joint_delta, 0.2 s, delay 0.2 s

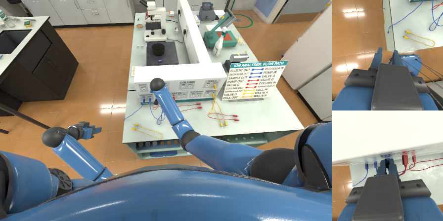R joints -26 25 85 -14 -80 25, 645 5 1004, 55 0 -83, 0 -100 0, 13. L joints 42 -8 135 27 -108 -47, 377 359 1029, 48 -15 -87, -30 -95 0, 31. Torso joints 761. Base. Camera 90 -5 1670, 50 -4 -86, -8 -100 0

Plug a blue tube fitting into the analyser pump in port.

R495494523499476505488 L503498503502499498500 B502500500
